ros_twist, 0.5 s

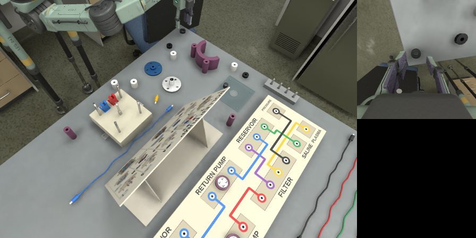R 631 457 57, -1 -1 -100, -17 -98 1, 48. Base. Camera 1197 -261 783, -29 37 -88, 76 65 3

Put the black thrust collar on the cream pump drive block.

twist: {linear: {x: 0.000, y: 0.000, z: -0.007}, angular: {x: -0.01, y: -0.01, z: 0.02}}
gripper: {position: 0.048}
cmd_vel: {linear: {x: 0.000, y: 0.000}, angular: {z: 0.000}}
